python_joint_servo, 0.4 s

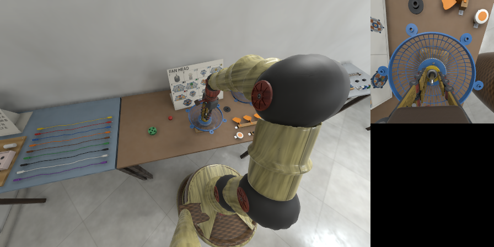R joints 3 -4 31 107 0 46 72, 483 -24 116, 0 0 -100, -97 -26 0, 30. Torso joints 115. Base. Camera 43 181 791, 51 -8 -86, -15 -99 0
arm.servo_j([0.058, -0.074, 0.541, 1.865, 0.006, 0.802, 1.249])
arm.gripper.move(0.030)
torso.move(0.115)
base.move(0.000, 0.000, 0.000)

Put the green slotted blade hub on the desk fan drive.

arm.servo_j([0.057, -0.112, 0.491, 1.851, 0.005, 0.904, 1.251])
